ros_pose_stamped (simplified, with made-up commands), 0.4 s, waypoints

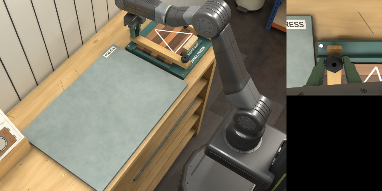R 658 -51 89, 0 0 -100, 9 -100 0, 35. Base. Camera -26 854 1175, 34 -48 -81, -82 -58 0
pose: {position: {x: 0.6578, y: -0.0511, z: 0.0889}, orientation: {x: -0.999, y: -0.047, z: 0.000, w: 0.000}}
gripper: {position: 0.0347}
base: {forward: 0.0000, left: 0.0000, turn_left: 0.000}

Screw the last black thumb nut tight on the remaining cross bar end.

pose: {position: {x: 0.6583, y: -0.0502, z: 0.0869}, orientation: {x: -0.916, y: 0.400, z: 0.001, w: 0.000}}
gripper: {position: 0.0236}
base: {forward: 0.0001, left: 0.0000, turn_left: 0.000}
